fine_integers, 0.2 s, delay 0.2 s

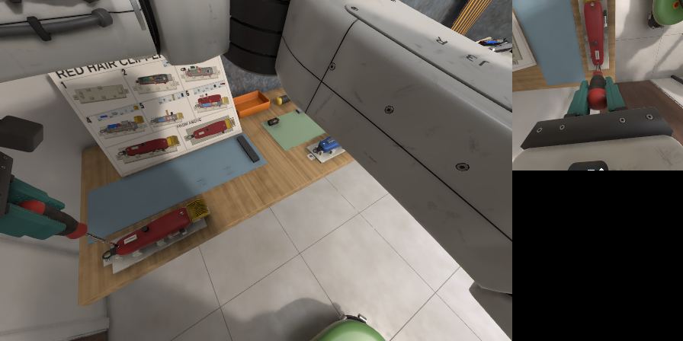R 730 389 1057, 0 0 -100, -99 -12 0, 30. Base. Head -28 54. Camera 506 161 1304, 51 -27 -81, -47 -88 0
72996,38932,105712,23457,-20828,29,2980,0,0,0,-4882,9502

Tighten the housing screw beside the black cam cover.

72976,38955,105668,23464,-20899,0,2396,-5,13,0,-4880,9501
